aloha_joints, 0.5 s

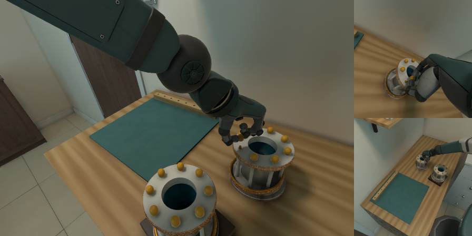R joints 19 36 96 9 0, 668 -194 141, 3 -1 -100, 94 -33 3, 3, tips 18 33 106, 18 58 107, 7 44 69. Torso joints 619. Base. Camera 403 -362 425, 44 70 -57, 79 -61 -13
[0.332, 0.626, 1.680, 0.155, 0.001, 0.03, 0.018, 0.033, 0.106, 0.018, 0.058, 0.107, 0.007, 0.044, 0.069, 0.619, 0.000, 0.000, 0.000]

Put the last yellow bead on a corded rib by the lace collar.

[0.333, 0.645, 1.669, 0.160, -0.002, 0.02, 0.018, 0.034, 0.105, 0.018, 0.056, 0.107, 0.007, 0.044, 0.068, 0.619, 0.000, 0.000, 0.000]
